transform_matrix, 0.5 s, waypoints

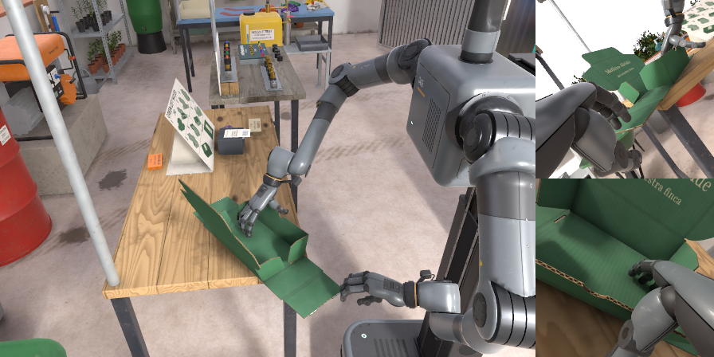R 518 -143 817, -15 2 -99, 81 58 -11, 96, tips 16 -31 111, 31 123 112, 6 124 114, -20 124 110. L 275 146 813, 61 -18 -77, -75 17 -64, 42, tips 17 -18 123, 26 -76 124, 6 -76 125, -15 -76 121. Base. Camera 451 849 1655, 5 -83 -55, -100 -4 -3
right matrix: -0.567 0.811 -0.145 0.518 0.817 0.576 0.021 -0.143 0.100 -0.107 -0.989 0.817; gripper: 0.096; thumb: 0.016 -0.031 0.111; index: 0.031 0.123 0.112; middle: 0.006 0.124 0.114; ring: -0.020 0.124 0.110
left matrix: -0.247 -0.749 0.615 0.275 -0.969 0.171 -0.181 0.146 0.031 -0.640 -0.768 0.813; gripper: 0.042; thumb: 0.017 -0.018 0.123; index: 0.026 -0.076 0.124; middle: 0.006 -0.076 0.125; ring: -0.015 -0.076 0.121
base: 0.000 0.000 0.000

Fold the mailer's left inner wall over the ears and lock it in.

right matrix: -0.561 0.806 -0.188 0.512 0.821 0.572 0.002 -0.146 0.109 -0.153 -0.982 0.807; thumb: 0.017 -0.031 0.112; middle: 0.006 0.112 0.119
left matrix: -0.252 -0.746 0.616 0.294 -0.967 0.175 -0.183 0.133 0.029 -0.642 -0.766 0.719; gripper: 0.041
